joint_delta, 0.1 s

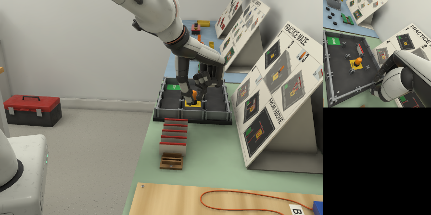R joints -5 1 121 24 26 -48, 603 112 85, 5 3 -100, 93 36 5, 2, tips 22 49 177, 23 84 178, 9 62 105, -14 57 94, -31 56 84. Torso joints 377. Camera 297 -704 442, 23 88 -41, 97 -24 1

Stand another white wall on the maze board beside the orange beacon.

R554497500570584295499t500500500i500500500m500499499r500500500l500500500
